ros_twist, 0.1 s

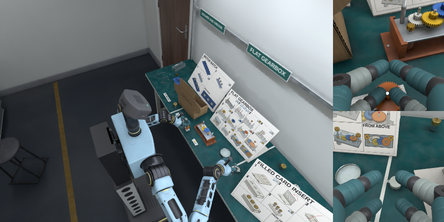R 500 -290 155, 79 14 -60, 17 -98 0, 14, tips 19 -15 131, 19 15 131, -19 15 131, -19 -16 131. L 459 149 53, 78 -21 -59, -27 -96 -1, 0, tips 19 7 131, 19 -7 130, -19 -10 131, -19 8 131. Base. Camera -13 -607 1259, 24 60 -76, 90 -43 -4

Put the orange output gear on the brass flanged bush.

right_twist: {linear: {x: 0.000, y: 0.000, z: 0.000}, angular: {x: 0.00, y: 0.00, z: 0.00}}
right_gripper: {position: 0.014}
right_thumb: {thumb_x: 0.000, thumb_y: 0.000, thumb_z: 0.000}
right_index: {index_x: 0.000, index_y: 0.000, index_z: 0.000}
right_middle: {middle_x: 0.000, middle_y: 0.000, middle_z: 0.000}
right_ring: {ring_x: 0.000, ring_y: 0.000, ring_z: 0.000}
left_twist: {linear: {x: 0.001, y: 0.002, z: 0.033}, angular: {x: 0.00, y: 0.00, z: 0.00}}
left_gripper: {position: 0.000}
left_thumb: {thumb_x: 0.000, thumb_y: 0.000, thumb_z: 0.000}
left_index: {index_x: 0.000, index_y: 0.000, index_z: 0.000}
left_middle: {middle_x: 0.000, middle_y: 0.000, middle_z: 0.000}
left_ring: {ring_x: 0.000, ring_y: 0.000, ring_z: 0.000}
cmd_vel: {linear: {x: 0.000, y: 0.000}, angular: {z: 0.00}}
